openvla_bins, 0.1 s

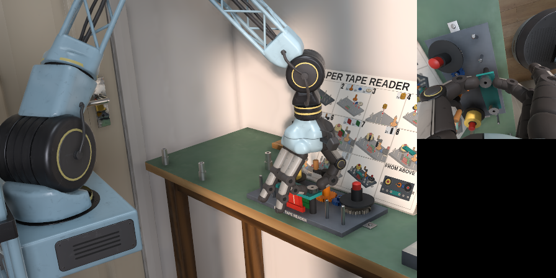R 235 117 1320, 10 94 32, -93 20 -31, 25, tips 0 -26 157, 30 97 175, 0 22 160, -30 108 170. Base. Camera 621, -9 -94 -32

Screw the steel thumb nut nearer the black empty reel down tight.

128 128 128 128 128 128 64 128 128 127 128 130 127 128 128 128 128 130 127 128 128 128
